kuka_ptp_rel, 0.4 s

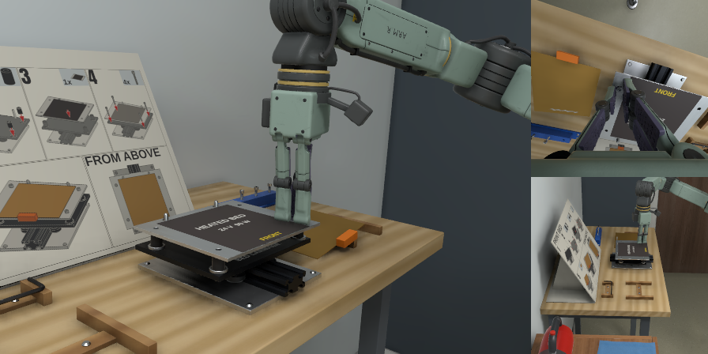R joints -10 106 -77 99 -72 100 -122, 457 434 81, 0 0 -100, -81 59 0, 11. Torso joints 583. Base. Camera -159 628 259, 95 -24 -21, -23 -97 5

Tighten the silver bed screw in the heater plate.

PTP_REL {A1 1.67, A2 4.76, A3 -3.78, A4 0.53, A5 3.92, A6 -4.58, A7 46.15}
GRIP(0.3)
